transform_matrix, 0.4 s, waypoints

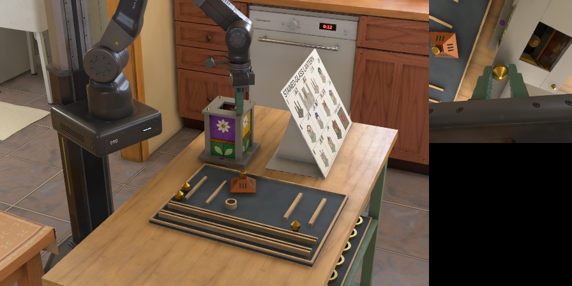R 439 216 195, 0 0 -100, -80 61 0, 24. Base. Camera 1669 -991 958, -66 59 -46, 67 74 -1
matrix: -0.607 -0.795 0.000 0.439 -0.795 0.607 0.002 0.216 -0.002 0.001 -1.000 0.195; gripper: 0.024
base: 0.000 0.000 0.000

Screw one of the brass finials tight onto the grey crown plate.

matrix: -0.601 -0.799 0.000 0.439 -0.799 0.601 0.001 0.216 -0.001 0.001 -1.000 0.194; gripper: 0.034
